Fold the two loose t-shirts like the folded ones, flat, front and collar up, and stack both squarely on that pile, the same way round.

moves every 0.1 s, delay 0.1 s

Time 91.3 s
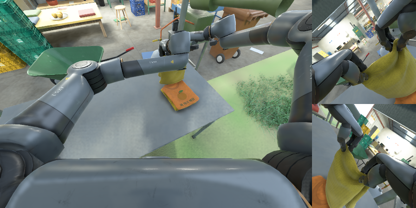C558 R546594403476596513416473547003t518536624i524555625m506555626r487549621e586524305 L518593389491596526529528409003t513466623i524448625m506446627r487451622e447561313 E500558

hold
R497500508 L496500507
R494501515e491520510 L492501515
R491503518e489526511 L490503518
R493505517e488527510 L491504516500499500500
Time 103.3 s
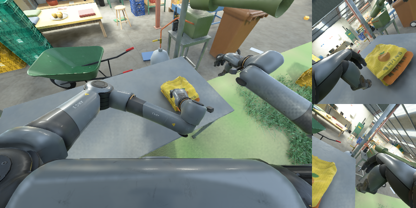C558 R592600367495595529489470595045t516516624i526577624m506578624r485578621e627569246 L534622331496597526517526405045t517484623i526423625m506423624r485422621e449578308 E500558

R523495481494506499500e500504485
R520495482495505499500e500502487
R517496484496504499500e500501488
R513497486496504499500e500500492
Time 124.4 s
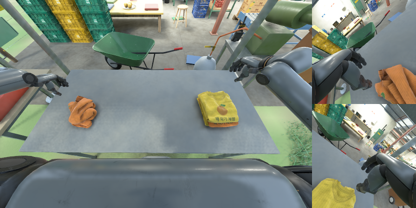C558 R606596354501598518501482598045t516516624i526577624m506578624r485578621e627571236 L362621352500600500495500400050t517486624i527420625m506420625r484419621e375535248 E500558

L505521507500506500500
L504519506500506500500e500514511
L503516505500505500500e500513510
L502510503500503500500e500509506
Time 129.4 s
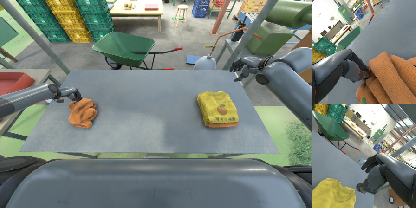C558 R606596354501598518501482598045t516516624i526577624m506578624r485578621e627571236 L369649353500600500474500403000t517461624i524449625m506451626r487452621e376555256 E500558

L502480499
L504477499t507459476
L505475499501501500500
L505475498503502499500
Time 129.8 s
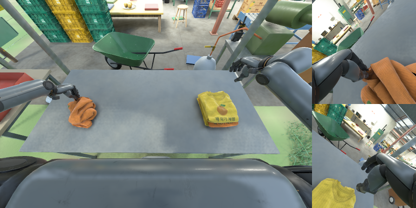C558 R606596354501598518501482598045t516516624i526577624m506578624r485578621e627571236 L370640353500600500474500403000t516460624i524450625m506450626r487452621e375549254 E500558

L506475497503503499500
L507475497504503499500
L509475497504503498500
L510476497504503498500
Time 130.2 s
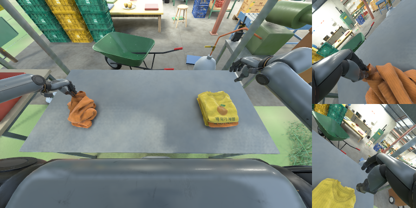C558 R606596354501598518501482598045t516516624i526577624m506578624r485578621e627571236 L373629352502600506470506405000t516460624i524450625m506450626r487452621e375540250 E500558

L510477497504502499500
L509480497503502499500
L509482497503502499500
L507486498502502499500
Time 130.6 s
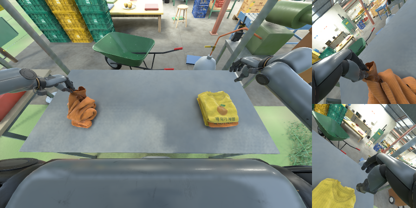C558 R606596354501598518501482598045t516516624i526577624m506578624r485578621e627571236 L377619350504599511467512406000t516460624i524450625m506450626r487452621e376532246 E500558

L504493499501501499500
hold
L500500500
hold
hold
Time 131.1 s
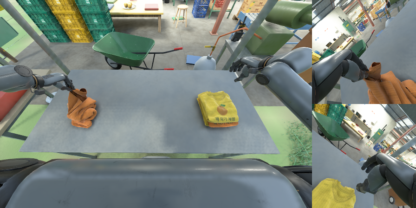C558 R606596354501598518501482598045t516516624i526577624m506578624r485578621e627571236 L379617350505599513466514407000t516459624i524450625m506450626r487452621e377529245 E500558

hold
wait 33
L501489498502501499500
L502479497503501499500
L503473497504501499500
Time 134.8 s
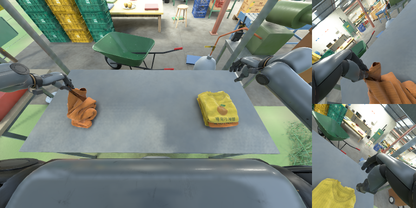C558 R606596354501598518501482598045t516516624i526577624m506578624r485578621e627571235 L379614350506599515465516408000t516459624i524450625m506450626r487452621e377528245 E500558

L505471497504502498500
L505470497504502498500
L506470497504502498500
L507468497505502498500e506488487
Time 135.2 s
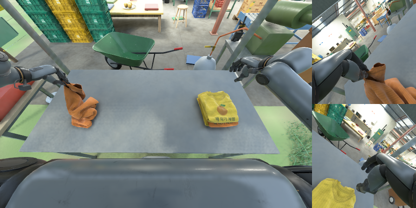C558 R606596354501598518501482598045t516516624i526577624m506578624r485578621e627571236 L381601349508597521464522410000t516459624i524450625m506450626r487452621e380519242 E500558

L507466497505502497500e505491484
L509465497505502497500e504494484
L509465498505502498500i498525487e504495484
L511465498505503497500e503498483
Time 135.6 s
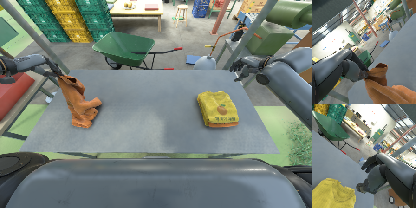C558 R606596354501598518501482598045t516516624i526577624m506578624r485578621e627571236 L385586348512595528462531413000t515459624i524450625m506450626r487452621e383514235 E500558

L511464499506503497500e502500483
L513463499506503497500m500515491e501503485
L514463500507503496500e500506486
L516462500507504496500e499508487
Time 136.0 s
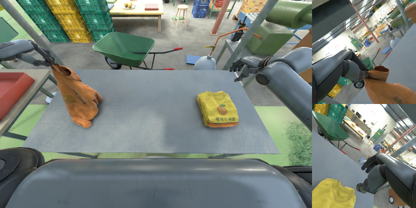C558 R606596354501598518501482598045t516516624i526577624m506578624r485578621e627571236 L390570347518592536460540418000t515459624i524450625m506450626r487452621e384514228 E500558

L517461501507504496500e498511489
L519461501507504495500e497513491
L521461501507504495500e496514493
L523462502507505496500t508461477e495514496
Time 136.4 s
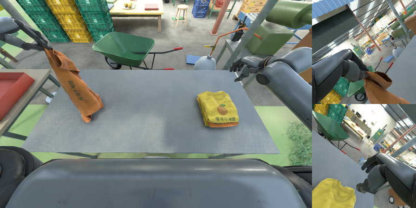C558 R606596354500598518501482598045t516516624i526577624m506578624r485578621e627571236 L399552348526586544458551425000t515459623i524450625m506450626r487452621e383518222 E500558

L525463502508505496500e495514500
L526465503508504495500e496512501
L526467503507504495500e497507503
L526469503507504496500e497504505
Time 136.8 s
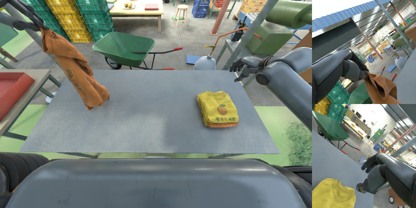C558 R606596354501598518501482598045t516516624i526577624m506578624r485578621e627571236 L410536349534579551457562434000t515459623i524451625m506450626r487452621e381524222 E500558

L527472503506504496500
L528474503505504496500
L529475504505504496500
L530476505504504497500
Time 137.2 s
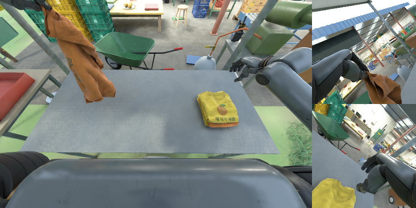C558 R606597354501598518501482598045t516516624i526577624m506578624r485578621e627571236 L422524350542572555457569442000t515459623i524451625m506450626r487452621e380525225 E500558

L530478506504504497500
L531479506504503497500
L531480506504503497500
L531482507504503497500
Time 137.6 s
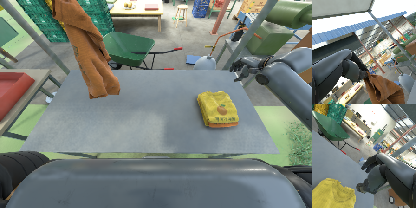C558 R606597354501598518501482598045t516516624i526577624m506578624r485578621e627571235 L436514353548567557457574448000t515459623i524451625m506450626r487452621e379523231 E500558

L531483507503503497500
L530485507503503497500
L529487507504503497500
L529488506503503497500
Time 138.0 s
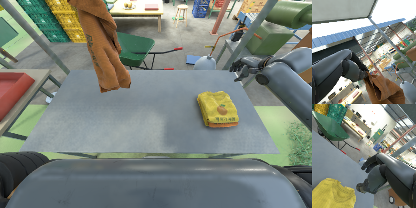C558 R606597354501598518501482598045t516516624i526577624m506578624r485578621e627571236 L449507356553562557458578454000t515459623i524451624m506450626r487452621e379521239 E500558

L528489506503503498500
L525491506503503498500
L523492505503502498500
L514495503
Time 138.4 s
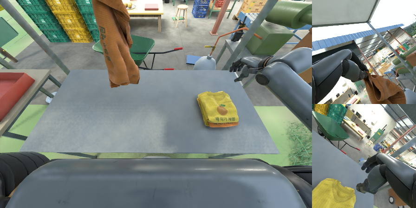C558 R606597354501598518501482598045t516516624i526577624m506578624r485578621e627571236 L461503359557558557459581459000t514459623i524451624m506450626r487452621e380519247 E500558

hold
hold
hold
hold
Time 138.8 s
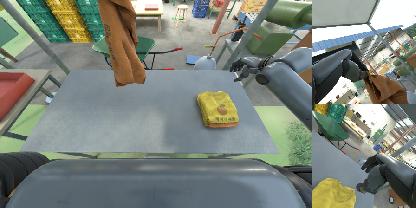C558 R606597354501598518501482598045t516516624i526577624m506578624r485578621e627571236 L463502359558558558459582460000t514458623i524451624m506450626r487452621e380519250 E500558

E500496
E500478
E500454
E500438
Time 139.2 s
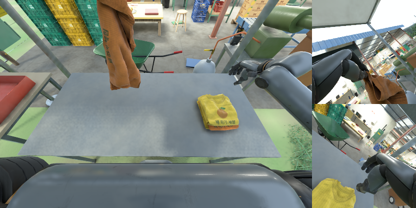C556 R606597353500598518501482598045t516516624i526577624m506578624r485578621e627572235 L463503359558558558459582459000t514458623i524451624m506450626r487452621e380520249 E500555

E500442
L500499500
hold
hold
